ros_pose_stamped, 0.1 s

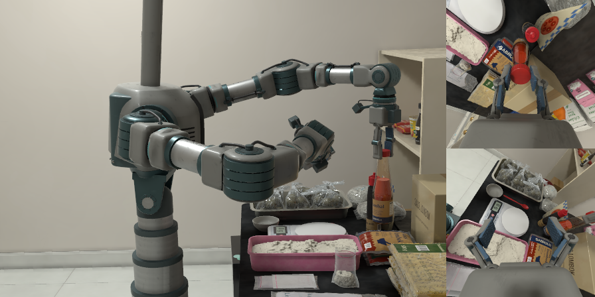R 430 23 257, -7 85 -52, 85 32 41, 96. L 641 148 264, -1 0 -100, 73 68 0, 35. Base. Camera 406 -1497 627, -13 97 -20, 99 13 -4
right_pose: {position: {x: 0.4299, y: 0.0230, z: 0.2565}, orientation: {x: -0.413, y: -0.767, z: -0.412, w: 0.266}}
right_gripper: {position: 0.0960}
left_pose: {position: {x: 0.6407, y: 0.1482, z: 0.2640}, orientation: {x: -0.401, y: -0.916, z: 0.001, w: 0.003}}
left_gripper: {position: 0.0349}
base: {forward: 0.0000, left: 0.0000, turn_left: 0.000}

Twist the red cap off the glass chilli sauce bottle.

right_pose: {position: {x: 0.4279, y: 0.0250, z: 0.2445}, orientation: {x: -0.448, y: -0.718, z: -0.449, w: 0.288}}
left_pose: {position: {x: 0.6214, y: 0.1432, z: 0.3011}, orientation: {x: -0.400, y: -0.916, z: 0.000, w: 0.004}}
left_gripper: {position: 0.0253}
base: {forward: 0.0000, left: 0.0001, turn_left: 0.000}
